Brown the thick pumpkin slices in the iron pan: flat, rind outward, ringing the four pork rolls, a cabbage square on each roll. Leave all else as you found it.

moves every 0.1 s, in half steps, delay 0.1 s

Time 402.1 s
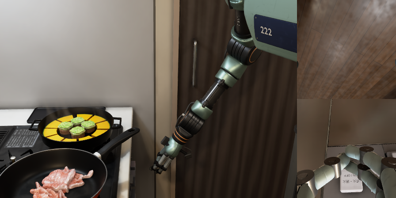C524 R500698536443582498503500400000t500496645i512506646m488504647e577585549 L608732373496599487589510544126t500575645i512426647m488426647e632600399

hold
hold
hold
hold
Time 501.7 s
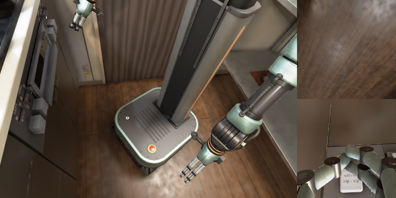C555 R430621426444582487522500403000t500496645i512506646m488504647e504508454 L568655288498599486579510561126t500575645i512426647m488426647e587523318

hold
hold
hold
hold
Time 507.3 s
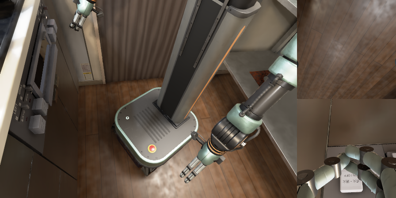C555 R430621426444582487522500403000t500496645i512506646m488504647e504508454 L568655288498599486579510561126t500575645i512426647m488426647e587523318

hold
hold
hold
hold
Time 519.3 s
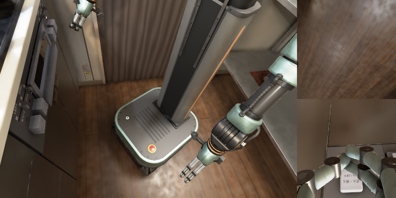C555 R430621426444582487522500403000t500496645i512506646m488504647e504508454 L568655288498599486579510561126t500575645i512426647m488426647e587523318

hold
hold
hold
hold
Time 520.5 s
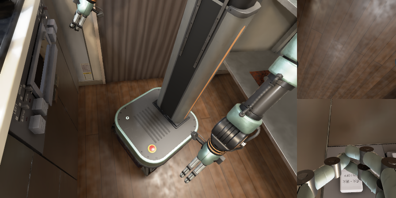C555 R430621426444582487522500403000t500496645i512506646m488504647e504508454 L568655288498599486579510561126t500575645i512426647m488426647e587523318

hold
hold
hold
hold
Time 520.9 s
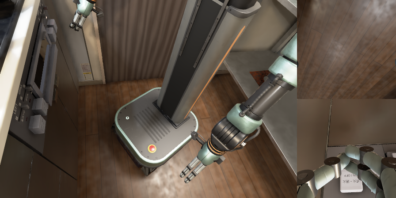C555 R430621426444582487522500403000t500496645i512506646m488504647e504508454 L568655288498599486579510561126t500575645i512426647m488426647e587523318

hold
hold
hold
hold
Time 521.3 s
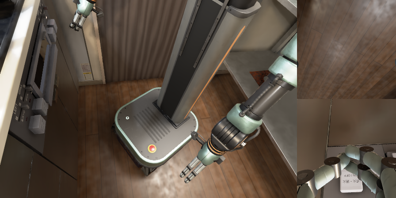C555 R430621426444582487522500403000t500496645i512506646m488504647e504508454 L568655288498599486579510561126t500575645i512426647m488426647e587523318

hold
hold
hold
hold
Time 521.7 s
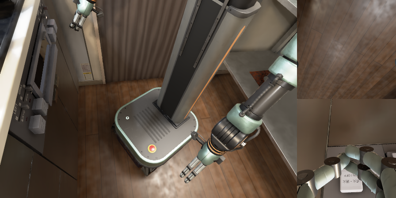C555 R430621426444582487522500403000t500496645i512506646m488504647e504508454 L568655288498599486579510561126t500575645i512426647m488426647e587523318

hold
hold
hold
hold
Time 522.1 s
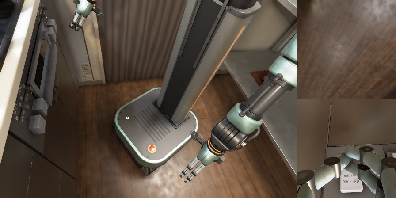C555 R430621426444582487522500403000t500496645i512506646m488504647e504508454 L568655288498599486579510561126t500575645i512426647m488426647e587523318

hold
hold
hold
hold
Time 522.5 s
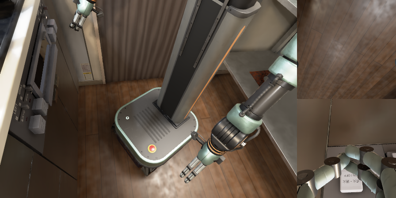C555 R430621426444582487522500403000t500496645i512506646m488504647e504508454 L568655288498599486579510561126t500575645i512426647m488426647e587523318

hold
hold
hold
hold
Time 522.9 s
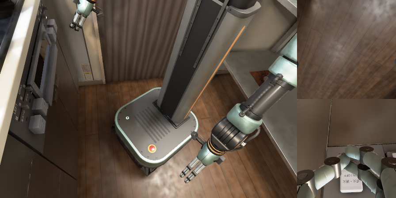C555 R430621426444582487522500403000t500496645i512506646m488504647e504508454 L568655288498599486579510561126t500575645i512426647m488426647e587523318

hold
hold
hold
hold
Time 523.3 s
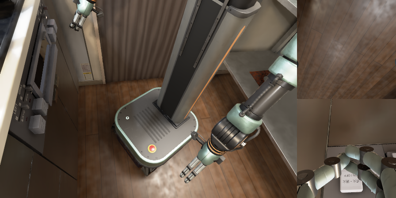C555 R430621426444582487522500403000t500496645i512506646m488504647e504508454 L568655288498599486579510561126t500575645i512426647m488426647e587523318

hold
hold
hold
hold
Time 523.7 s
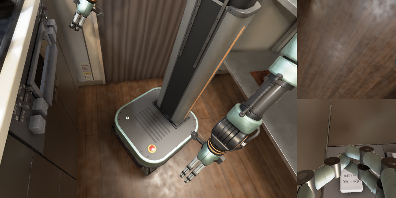C555 R430621426444582487522500403000t500496645i512506646m488504647e504508454 L568655288498599486579510561126t500575645i512426647m488426647e587523318

hold
hold
hold
hold
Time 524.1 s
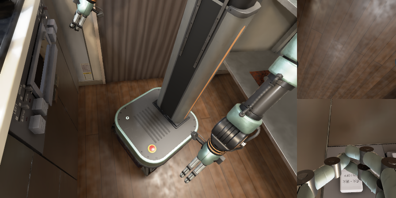C555 R430621426444582487522500403000t500496645i512506646m488504647e504508454 L568655288498599486579510561126t500575645i512426647m488426647e587523318

hold
hold
hold
hold
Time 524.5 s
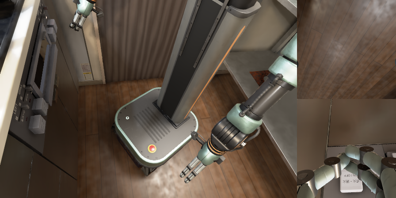C555 R430621426444582487522500403000t500496645i512506646m488504647e504508454 L568655288498599486579510561126t500575645i512426647m488426647e587523318

hold
hold
hold
hold
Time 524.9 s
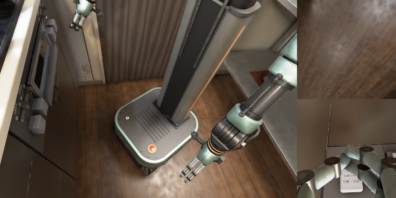C555 R430621426444582487522500403000t500496645i512506646m488504647e504508454 L568655288498599486579510561126t500575645i512426647m488426647e587523318

hold
hold
hold
hold
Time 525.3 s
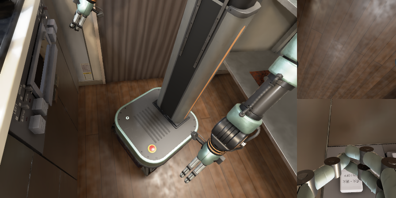C555 R430621426444582487522500403000t500496645i512506646m488504647e504508454 L568655288498599486579510561126t500575645i512426647m488426647e587523318

hold
hold
hold
hold
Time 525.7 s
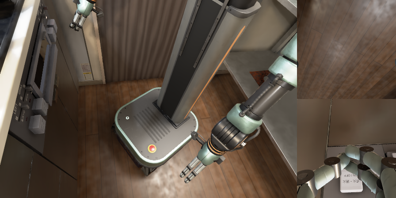C555 R430621426444582487522500403000t500496645i512506646m488504647e504508454 L568655288498599486579510561126t500575645i512426647m488426647e587523318

hold
hold
hold
hold
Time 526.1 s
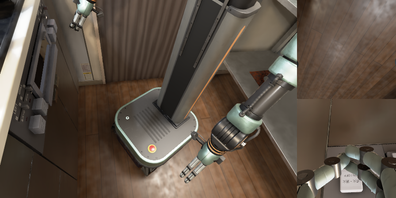C555 R430621426444582487522500403000t500496645i512506646m488504647e504508454 L568655288498599486579510561126t500575645i512426647m488426647e587523318

hold
hold
hold
hold
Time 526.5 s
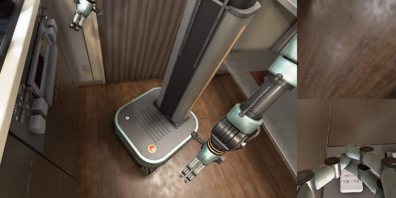C555 R430621426444582487522500403000t500496645i512506646m488504647e504508454 L568655288498599486579510561126t500575645i512426647m488426647e587523318

hold
hold
hold
hold
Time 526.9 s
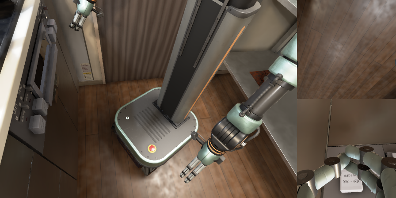C555 R430621426444582487522500403000t500496645i512506646m488504647e504508454 L568655288498599486579510561126t500575645i512426647m488426647e587523318

hold
hold
hold
hold
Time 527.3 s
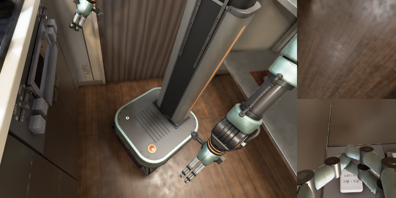C555 R430621426444582487522500403000t500496645i512506646m488504647e504508454 L568655288498599486579510561126t500575645i512426647m488426647e587523318

hold
hold
hold
hold
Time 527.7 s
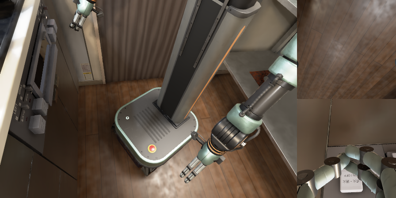C555 R430621426444582487522500403000t500496645i512506646m488504647e504508454 L568655288498599486579510561126t500575645i512426647m488426647e587523318

hold
hold
hold
hold
